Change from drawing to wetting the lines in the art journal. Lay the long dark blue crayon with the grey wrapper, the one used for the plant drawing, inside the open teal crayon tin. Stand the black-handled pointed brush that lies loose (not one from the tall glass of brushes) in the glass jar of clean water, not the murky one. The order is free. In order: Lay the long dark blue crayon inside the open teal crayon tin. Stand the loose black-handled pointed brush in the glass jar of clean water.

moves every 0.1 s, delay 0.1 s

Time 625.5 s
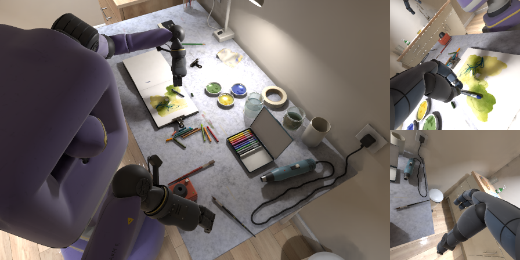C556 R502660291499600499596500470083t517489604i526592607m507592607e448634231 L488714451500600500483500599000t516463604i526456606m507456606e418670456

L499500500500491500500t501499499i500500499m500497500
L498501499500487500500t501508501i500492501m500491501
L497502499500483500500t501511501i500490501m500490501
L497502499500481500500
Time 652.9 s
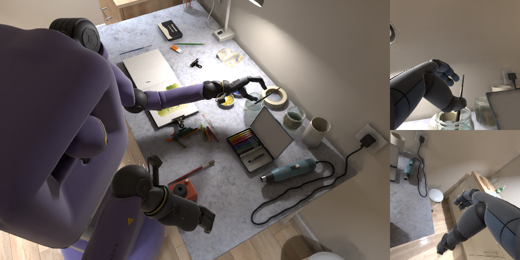C556 R502660291499600499596500470083t517489604i526592607m507592607e448634231 L569699424586543473449572453039t517487605i526432607m507432607e449691408

L470474508
L472476506
L476479505499501500500
L481484504
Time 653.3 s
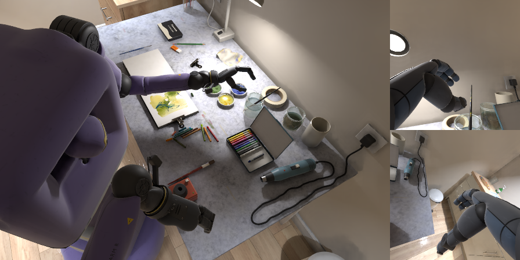C556 R502660291499600499596500470083t517489604i526592607m507592607e448634231 L556689428586543474449572453039t517487605i526432607m507432607e433690427

L486488503
L492492501
hold
hold
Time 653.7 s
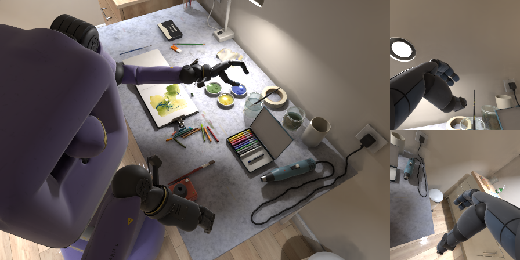C556 R502660291499600499596500470083t517489604i526592607m507592607e448634231 L550684430586543473449572453039t517487605i526432607m507432607e427686436

hold
hold
hold
hold
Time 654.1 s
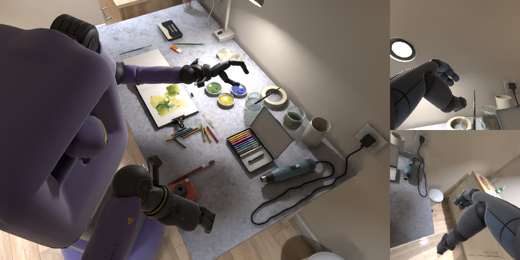C556 R502660291499600499596500470083t517489604i526592607m507592607e448634231 L550684430586543473449572453039t517487605i526432607m507432607e427686436

hold
hold
hold
hold
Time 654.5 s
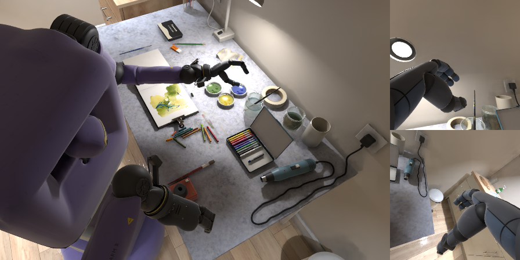C556 R502660291499600499596500470083t517489604i526592607m507592607e448634231 L550684430586543473449572453039t517487605i526432607m507432607e427686436

done
